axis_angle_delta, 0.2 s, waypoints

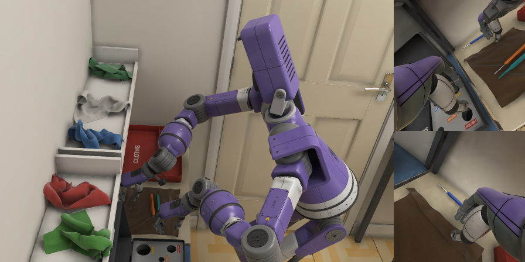R 594 14 48, 12 1 -99, 99 7 12, 23, tips 15 28 124, 21 66 125, 4 66 125, -13 67 121. L 435 198 113, 0 0 -100, -100 7 0, 30, tips 16 -24 125, 21 -69 125, 4 -69 125, -13 -70 122. Base. Camera 472 1266 1305, -7 -80 -59, -100 1 9

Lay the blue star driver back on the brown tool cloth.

right position: 7.4 0.9 0.0; rotation: -0.23 0.81 -0.54 1.8; gripper: 2.3; thumb: 0.0 0.0 0.0; index: 0.0 0.0 0.0; middle: 0.0 0.0 0.0; ring: 0.0 0.0 0.0
left position: 0.0 0.0 0.0; gripper: 2.9; thumb: 0.0 0.0 0.0; index: 0.1 0.0 0.0; middle: 0.0 0.0 0.0; ring: 0.0 0.0 0.0
base: 0.0 0.1 0.0
